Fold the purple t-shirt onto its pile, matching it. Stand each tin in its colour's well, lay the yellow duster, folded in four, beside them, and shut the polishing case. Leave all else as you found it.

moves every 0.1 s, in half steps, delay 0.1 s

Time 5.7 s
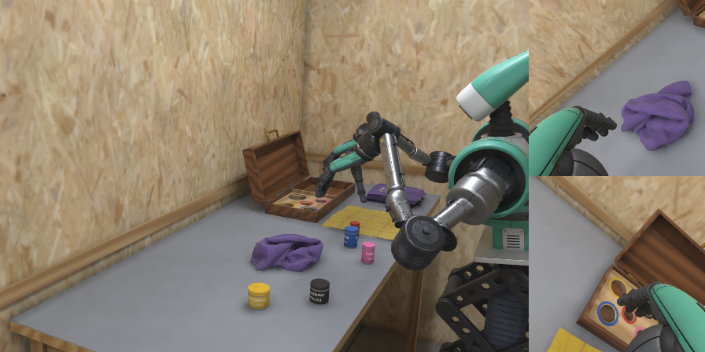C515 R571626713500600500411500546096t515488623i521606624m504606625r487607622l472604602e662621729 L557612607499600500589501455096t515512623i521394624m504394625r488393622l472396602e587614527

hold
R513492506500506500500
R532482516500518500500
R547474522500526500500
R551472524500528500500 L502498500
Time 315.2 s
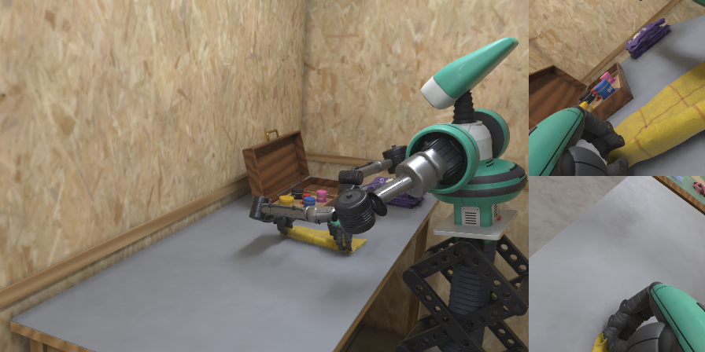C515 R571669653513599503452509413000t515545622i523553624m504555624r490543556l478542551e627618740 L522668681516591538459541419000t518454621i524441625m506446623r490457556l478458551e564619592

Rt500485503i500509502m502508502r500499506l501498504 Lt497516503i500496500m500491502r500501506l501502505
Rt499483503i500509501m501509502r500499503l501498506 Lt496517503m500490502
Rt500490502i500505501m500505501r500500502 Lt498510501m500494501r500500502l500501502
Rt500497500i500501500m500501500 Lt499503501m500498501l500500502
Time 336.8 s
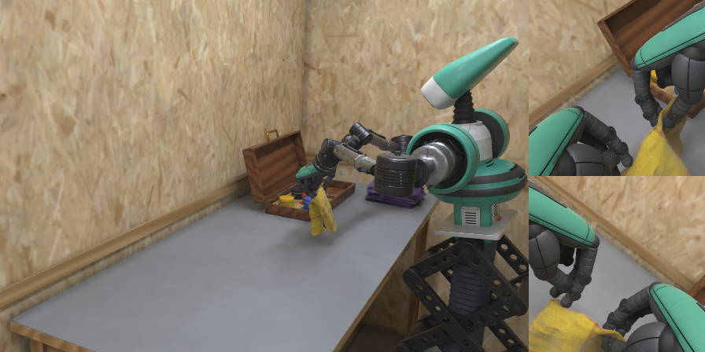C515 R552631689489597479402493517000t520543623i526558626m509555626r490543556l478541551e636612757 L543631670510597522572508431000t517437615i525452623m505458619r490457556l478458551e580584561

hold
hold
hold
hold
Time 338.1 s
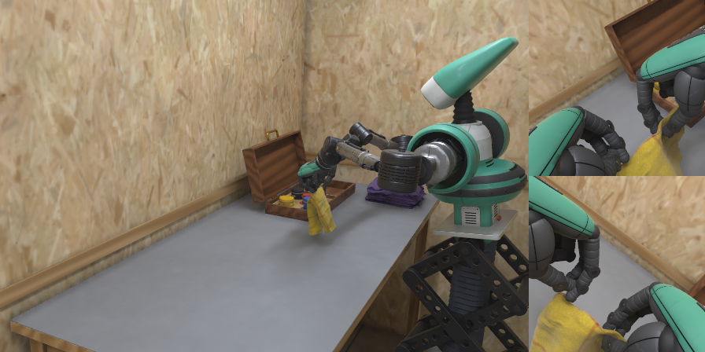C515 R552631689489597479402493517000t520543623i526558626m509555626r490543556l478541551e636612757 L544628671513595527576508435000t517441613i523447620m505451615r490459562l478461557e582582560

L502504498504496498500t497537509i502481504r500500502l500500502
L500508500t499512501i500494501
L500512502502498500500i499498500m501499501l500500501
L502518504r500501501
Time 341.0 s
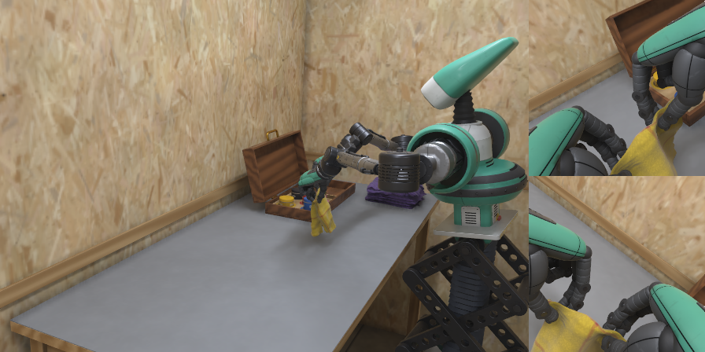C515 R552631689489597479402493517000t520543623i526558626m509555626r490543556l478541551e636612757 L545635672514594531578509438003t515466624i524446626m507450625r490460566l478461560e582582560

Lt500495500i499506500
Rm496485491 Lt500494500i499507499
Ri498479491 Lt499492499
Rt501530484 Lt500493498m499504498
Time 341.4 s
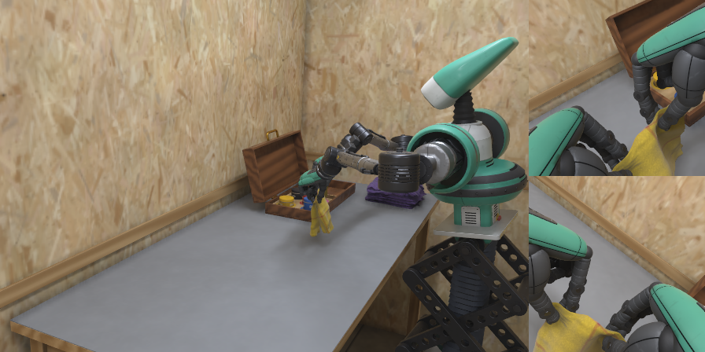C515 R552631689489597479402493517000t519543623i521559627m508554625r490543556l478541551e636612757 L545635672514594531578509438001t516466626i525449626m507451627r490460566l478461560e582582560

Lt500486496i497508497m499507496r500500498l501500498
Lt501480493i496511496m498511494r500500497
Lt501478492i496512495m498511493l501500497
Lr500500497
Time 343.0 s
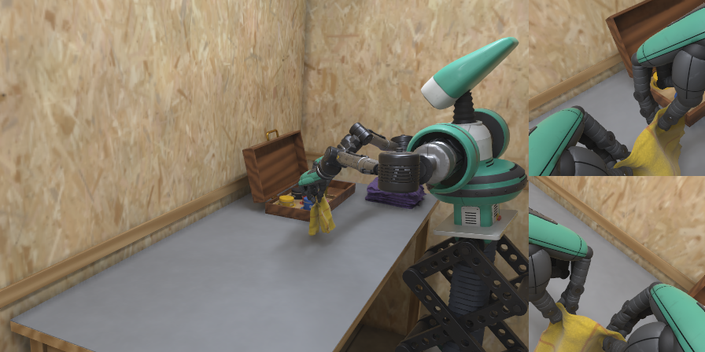C515 R552631689489597479402493517000t518543623i521559627m508554625r490543556l478541551e636612757 L545635672514594531578509438000t517463625i526449626m505454625r490459557l478459551e582582560

hold
Lr500498499
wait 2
R500496502 L500494502498502502500
R499492504500500502500 L499488504497506504500
R497484508501500504500 L497476510495510507500
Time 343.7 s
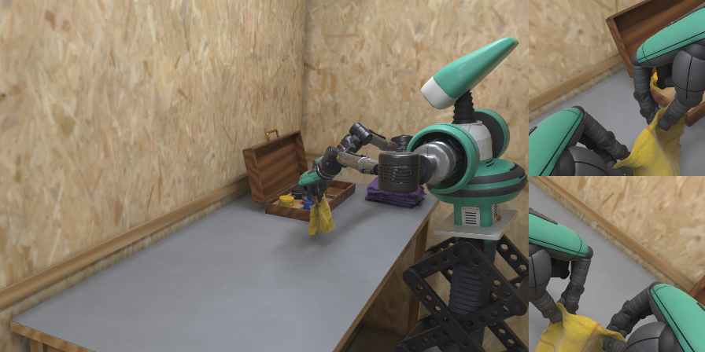C515 R552631689489597479402493517000t518543623i521559627m508554625r490543556l478541551e636611757 L545634672513594530578509438000t517463625i526449626m505454625r490457556l478458551e582583560

R498480512501500506500 L494468517495512509500
R497476523501500506500 L494464529495512511500
R494476533501500506500 L493466537497510508500
R493476541501500506500 L494470545497506506500
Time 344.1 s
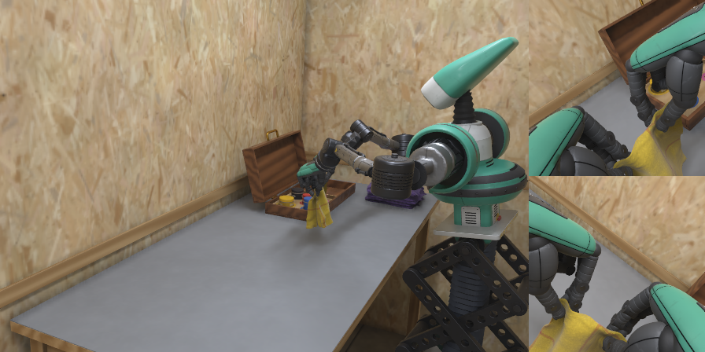C515 R552628692486597480402489517000t518543623i521559627m508554625r490543556l478541551e637610759 L544629675510596526572511432000t517463625i526449626m505454625r490457556l478458551e578587563

R494480547 L492474551499504506500
R494480551 L493478553
R493482553500500502500 L491480554
R493482555 L493482555502500502500
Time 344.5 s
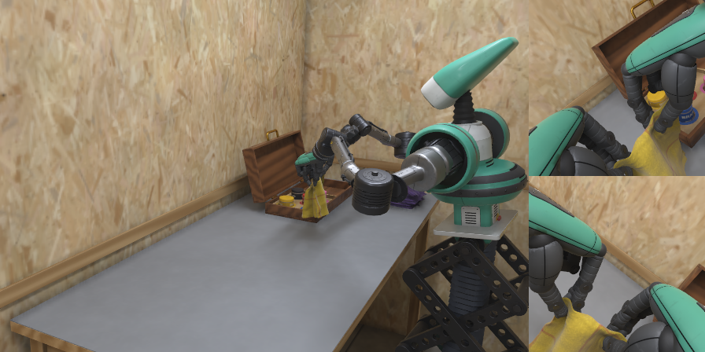C515 R550623701484597480402487517000t518543623i521559627m508554625r490543556l478541551e641609763 L542623685507597525569513429000t517463625i525449626m505454625r490457556l478458551e569600573

R493484555500500502500 L493484557
R493482557500500502500 L493482557502500502500
R495484555 L495482555502500502500
R495486555500500502500e523488519 L495486555
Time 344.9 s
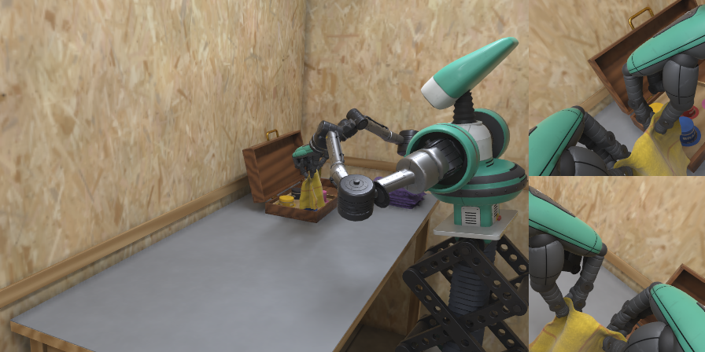C515 R549620713482596480403485517000t518543623i521559627m508554625r490543556l478541551e645608767 L541620697507596526569514429000t517463625i525449626m505454625r490457556l478458551e562607587

R495488557 L495490555
R497492557500500502500 L497492557500500502500
R499496559 L499494559
R499498559 L499496559502500502500
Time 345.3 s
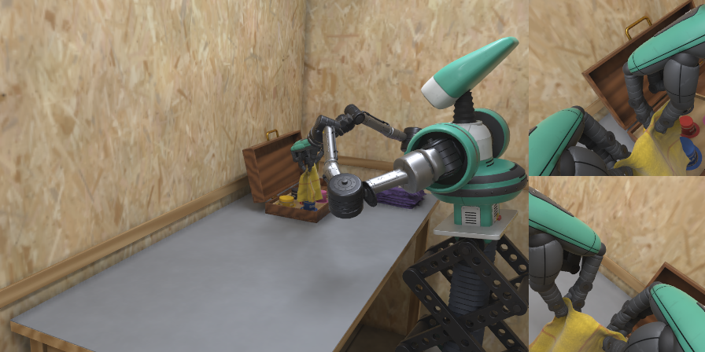C515 R548617724481596480403484517000t518543623i521559627m508554625r490543556l478541551e650606771 L540618708506596526569515429000t517463625i525449626m505454625r490457556l478458551e557610600

R499498559 L497500559
R499500559 L497500557
R499498559 L499500559
R499498559500500502500 L499498559
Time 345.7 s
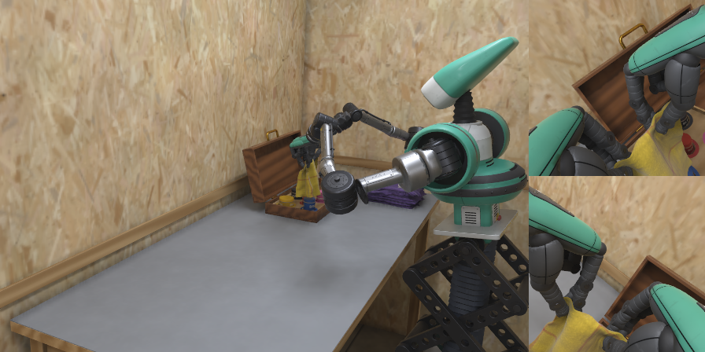C515 R548617736481596480403484517000t518543623i521559627m508554625r490543556l478541551e654606773 L539617721506596527569516429000t517463625i525449626m505454625r490457556l478458551e556612613

R499500559 L499498559
R499500559 L499498557e498492551
R499498559 L499500557502500502500e500490550
R499498557 L499498559
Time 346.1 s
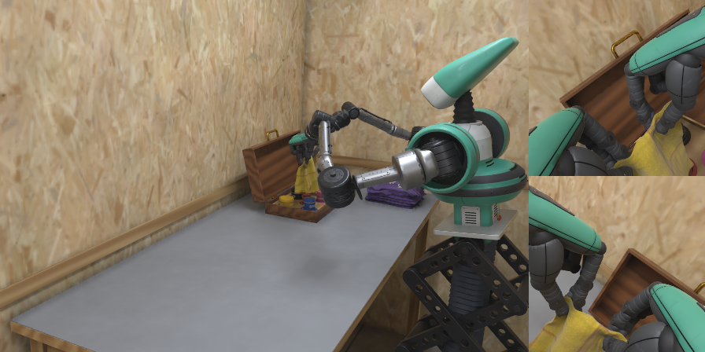C515 R547617749480596480403483517000t518543623i521559627m508554625r490543556l478541551e658606775 L539617733506596527569516429000t517463625i525449626m505454625r490457556l478458551e555611625

R499498559 L501498558
R499500559 L499498559
R499500559500500502500 L499500557
R499498559 L499500559
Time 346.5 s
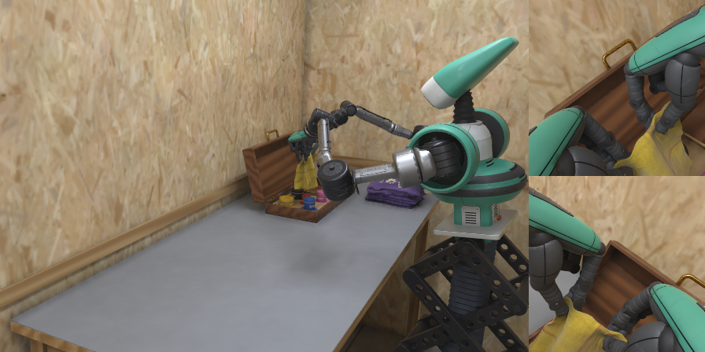C515 R547617761480596480403483517000t518543623i521559627m508554625r490543556l478541551e659605776 L539617745505596527569516429000t517463625i525449626m505454625r490457556l478458551e556609636

R499498557 L499500557500498502500
R499498553e502488504 L498498551
R500500544 L499498542502500502500
R500500532 L500498530
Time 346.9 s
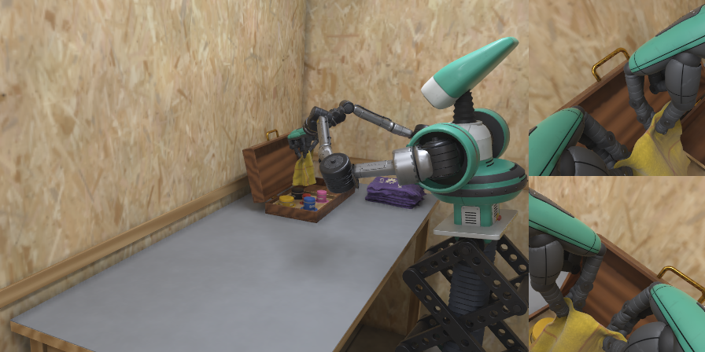C515 R547617773480596480403483516000t518543623i521559627m508554625r490543556l478541551e660604777 L539617757505596527569516430000t517463625i525449626m505454625r490457556l478458551e559607647

R500500518 L500498518
L499498508
R500498502 L500500502
hold
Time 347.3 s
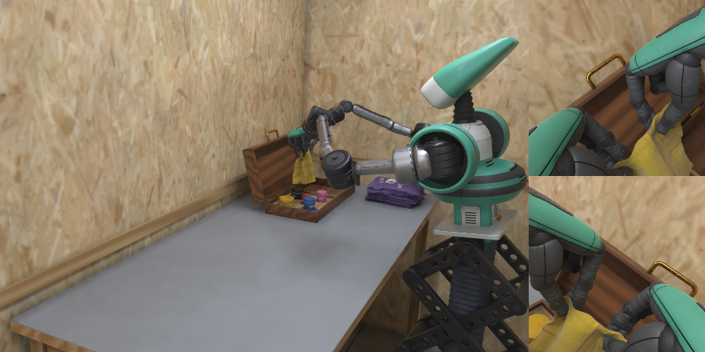C515 R547617777480596480403483517000t518543623i521559627m508554625r490543556l478541551e660603777 L539617761504596528569517429000t517463625i525449626m505454625r490457556l478458551e561605651

hold
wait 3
R502498498
hold
hold
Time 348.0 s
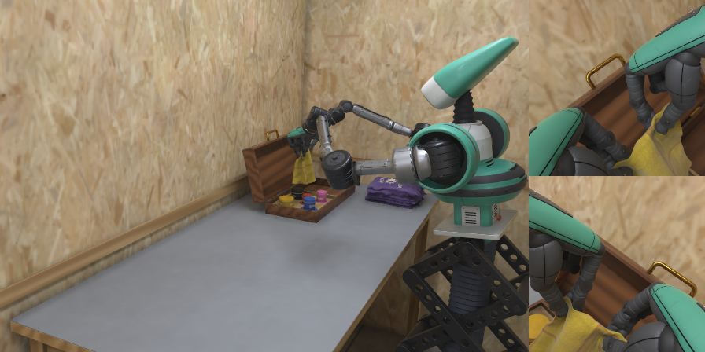C515 R547617777479596481403483517000t518543623i521559627m508554625r490543556l478541551e660603777 L539617762504596528569518430000t517463625i525449626m505454625r490457556l478458551e561606651

R500500500
hold
B500496500
B502486500
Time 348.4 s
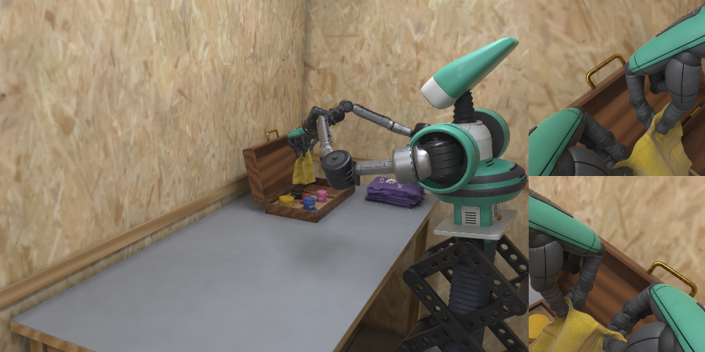C515 R547617777479596481403483517000t518543623i521559627m508554625r490543556l478541551e660603777 L539617761504596528569517430000t517463625i525449626m505454625r490457556l478458551e561606651

B504471500
B506457500
B507447500
B508442500
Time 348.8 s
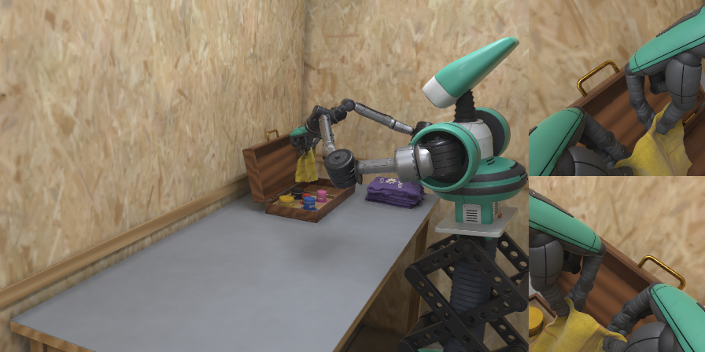C515 R551617785480596481403483516000t518543623i521559627m508554625r490543556l478541551e665603786 L543617769505596529569518430000t517463625i525449626m505454625r490457556l478458551e565606660

B508443500
B507450500
B505461500
B503475500
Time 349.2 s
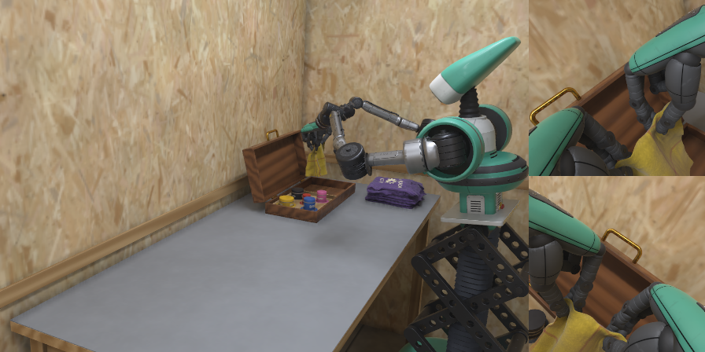C515 R562617808479596480403482517000t518543623i521559627m508554625r490543556l478541551e675603807 L554617792504596528569517429000t517463625i525449626m505454625r490457556l478458551e576606681

B501489500
hold
hold
hold
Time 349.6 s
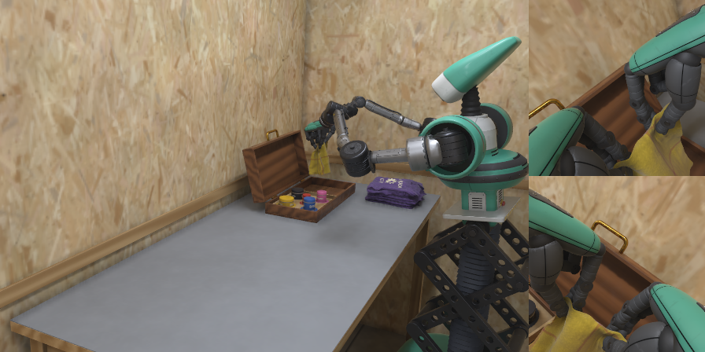C515 R565617814479596480403483517000t518543623i521559627m508554625r490543556l478541551e678603813 L557617798504596528569517429000t517463625i525449626m505454625r490457556l478458551e579606687

hold
hold
hold
hold
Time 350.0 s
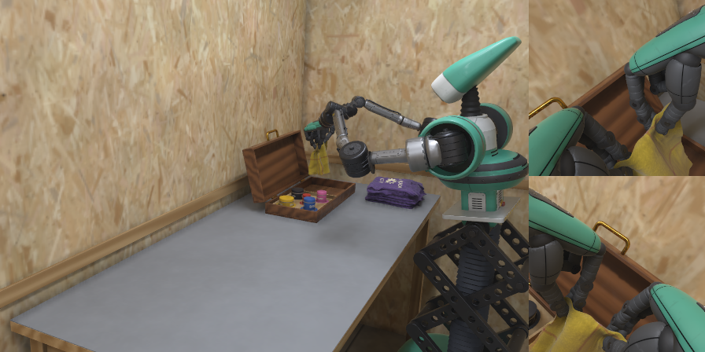C515 R565617813479596480403483517000t518543623i521559627m508554625r490543556l478541551e678603813 L557617798504596528569517429000t517463625i525449626m505454625r490457556l478458551e579606686

hold
hold
hold
R500502500500500502500 L500502500500500502500
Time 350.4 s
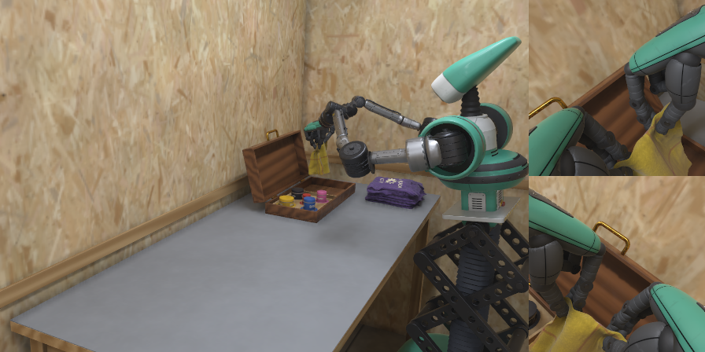C515 R565617813480596481403483517000t518543623i521559627m508554625r490543556l478541551e678603813 L557617797504596528569518430000t517463625i525449626m505454625r490457556l478458551e579606687

R498504500502500504500 L498504500502500504500
R496510502505500507500 L496510501505500507500
R496516502506500513500 L494514503506500513500
R494520503508500517500 L494520503508500517500
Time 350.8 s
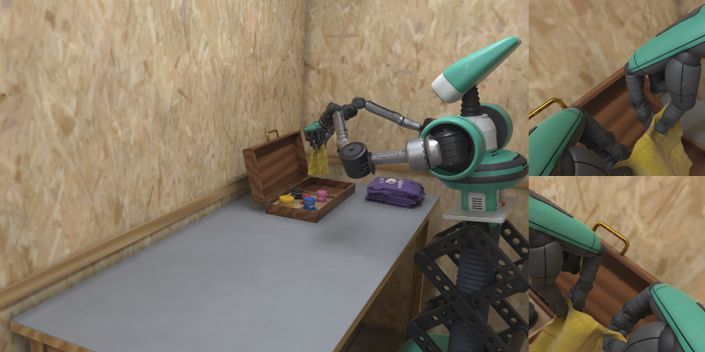C515 R564618814477596482403480516000t518543623i521559627m508554625r490543556l478541551e679604813 L556618798502596529568520430000t517463625i525449626m505454625r490457556l478458551e579607686

R492522503508500519500 L494524503508500519500
R492524503508500519500 L494526503510500519500
R492526503511500521500 L491524505511500521500
R493526505511500521500 L491526505511500521500
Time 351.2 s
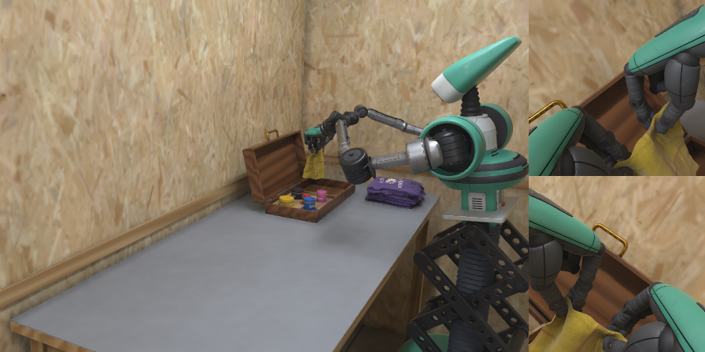C515 R563623814465593488407467515000t519543623i521559627m508554625r490543556l478541551e683609813 L554623799489593535565533431000t517463625i525449626m505454625r490457556l478458551e579611683

R491526505511500521500 L493526505511500521500
R491526505509500521500 L492526503510500519500
R490524503509500521500 L490524503510500519500
R492522503508500517500 L490522503508500517500
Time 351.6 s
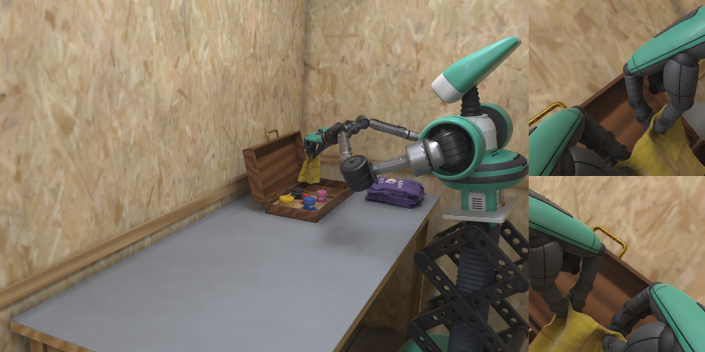C515 R560628816452587494413452512000t519543623i521559627m508554625r490543556l478541551e687615812 L552628800476588542559547434000t517463625i525449626m505454625r490457556l478458551e580616680

R494518503508500515500 L494520503506500515500
R496514502505500511500 L496514501505500511500
R498508502 L498508500
L500502500502500504500
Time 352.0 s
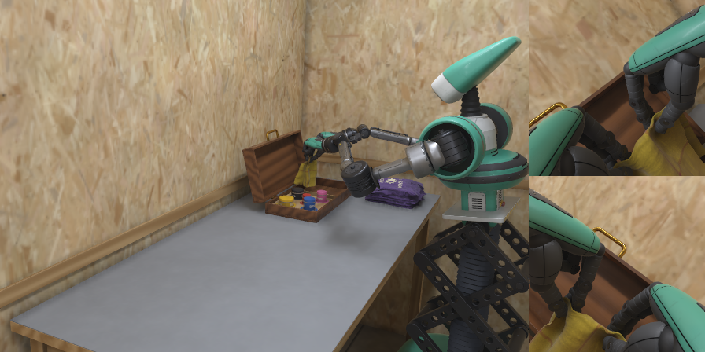C515 R558632817442582499419443509000t519543623i521559627m508554625r490543556l478541551e689619811 L550632801467582546553557437000t517463625i525449626m505454625r490457556l478458551e581621678

R500500498500500502500
hold
hold
hold
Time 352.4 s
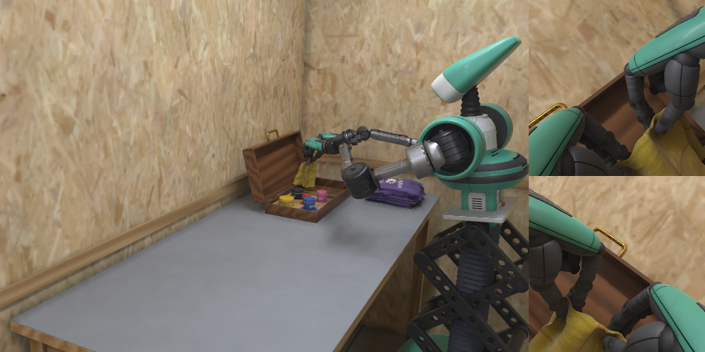C515 R558632817441581499419441508000t519543623i521559627m508554625r490543556l478541551e690619811 L550632801466581547552558438000t517463625i525449626m505454625r490457556l478458551e582621678

hold
hold
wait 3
R498502502 L498502500
R496506502502500502500 L496506501
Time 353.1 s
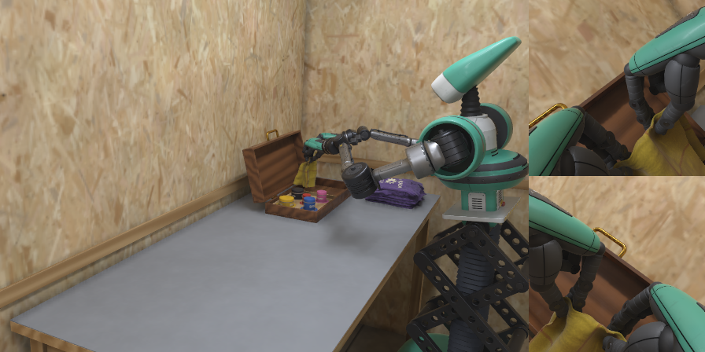C515 R558632817441581499419441508000t519543623i521559627m508554625r490543556l478541551e690619811 L550632801466581547552558438000t517463625i525449626m505454625r490457556l478458551e582621678

R494512503 L494512503500500502500
R492516503502500504500 L492516503503500506500e502504500
R494520503503500506500 L494522503
R498524500 L498524500502500504500
